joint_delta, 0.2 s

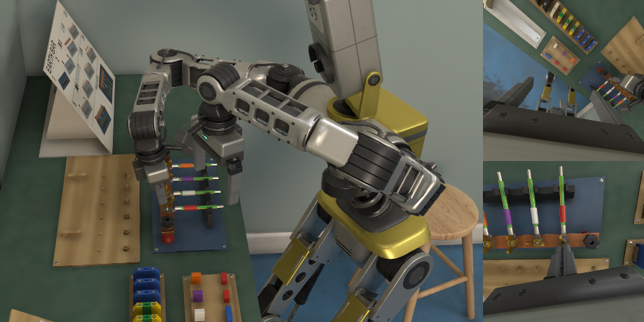R joints 86 54 -84 110 -82 97 -108, 385 -216 82, -16 3 -99, 26 97 -1, 3. L joints 131 18 -100 85 -52 98 -114, 402 45 311, 0 0 -100, 0 -100 0, 110. Torso joints 334. Base. Camera 986 986 1152, -46 -67 -58, -84 54 4

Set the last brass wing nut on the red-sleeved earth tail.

R493500497500494494498498 B500500500
